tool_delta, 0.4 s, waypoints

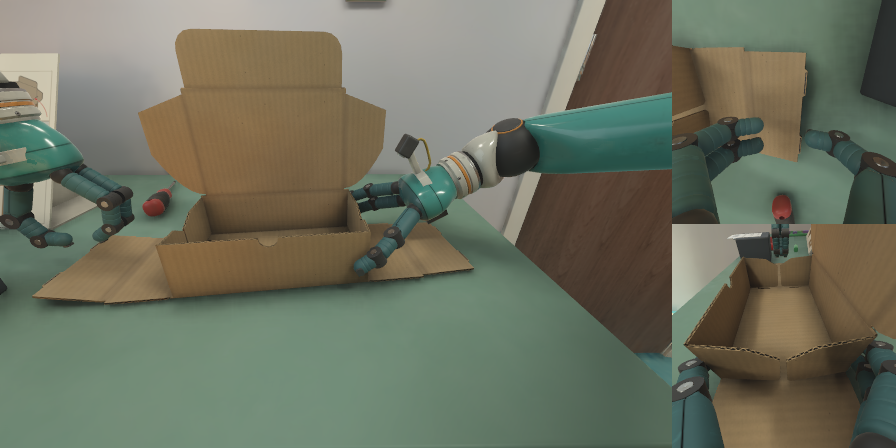R 21 187 331, -88 48 -9, -10 0 99, 126, tips 0 -83 140, 12 81 140, -12 79 143. L -321 183 296, 17 98 0, -98 17 -10, 40, tips 0 29 130, 12 -28 130, -12 -28 131. Base. Head -7 28. Camera 221, 0 47 88, 100 0 0

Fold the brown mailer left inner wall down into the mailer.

R497499502501500501500t500512505i500492504m500478507 L501498536500500500499t500499499i500500500m500500500
